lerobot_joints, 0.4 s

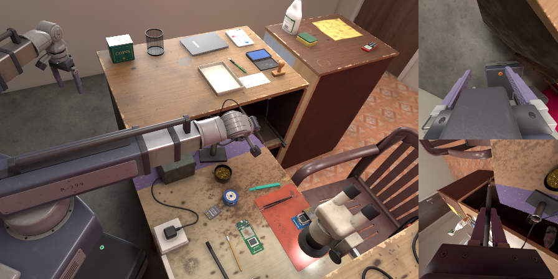R joints 47 56 37 28 -51 -95, 555 -580 980, 70 -21 -68, -36 72 -59, 12. L joints 0 51 59 0 -90 0, 560 171 904, 0 0 -100, 0 -100 0, 80. Torso joints 653. Camera -126 -601 1666, 64 16 -75, 33 -94 8
{"right_j1.pos": 46.8, "right_j2.pos": 55.9, "right_j3.pos": 37.4, "right_j4.pos": 28.4, "right_j5.pos": -50.7, "right_j6.pos": -94.6, "right_grip.pos": 15, "left_j1.pos": 0.2, "left_j2.pos": 50.9, "left_j3.pos": 58.6, "left_j4.pos": 0.0, "left_j5.pos": -90.0, "left_j6.pos": -0.2, "left_grip.pos": 100, "t1.pos": 653.1}

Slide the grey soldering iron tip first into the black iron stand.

{"right_j1.pos": 49.9, "right_j2.pos": 66.4, "right_j3.pos": 48.3, "right_j4.pos": 45.0, "right_j5.pos": -69.9, "right_j6.pos": -91.3, "right_grip.pos": 0, "left_j1.pos": 0.1, "left_j2.pos": 50.8, "left_j3.pos": 58.6, "left_j4.pos": 0.0, "left_j5.pos": -90.0, "left_j6.pos": -0.2, "left_grip.pos": 100, "t1.pos": 653.1}
